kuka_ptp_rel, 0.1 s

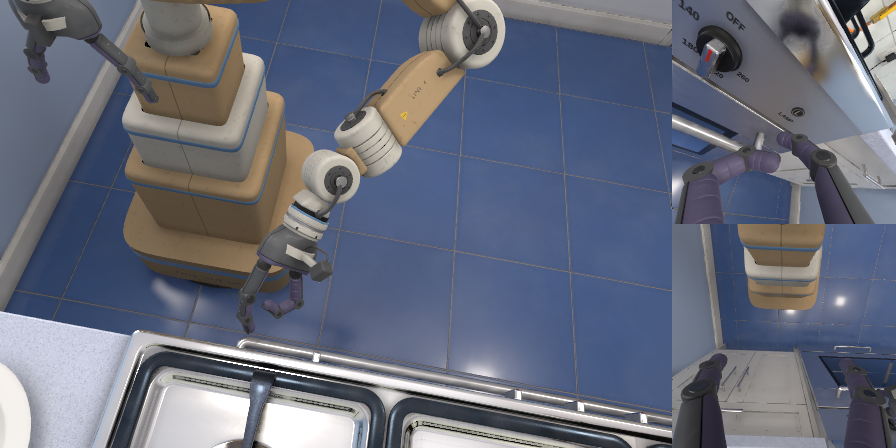R joints 119 -13 -100 98 -70 24 113, 283 16 956, 0 0 -100, 0 100 0, 126, tips 0 -74 146, 0 74 147. L joints 22 49 -50 98 -1 -22 -161, 521 271 793, 81 -31 -49, 17 -68 71, 0, tips 0 0 147, 0 -12 108. Torso joints 471. Camera 667 370 1456, -44 -1 -90, -17 98 7

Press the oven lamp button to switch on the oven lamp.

L: PTP_REL {A1 0.27, A2 -0.33, A3 -0.23, A4 -0.40, A5 0.05, A6 0.03, A7 -0.07}
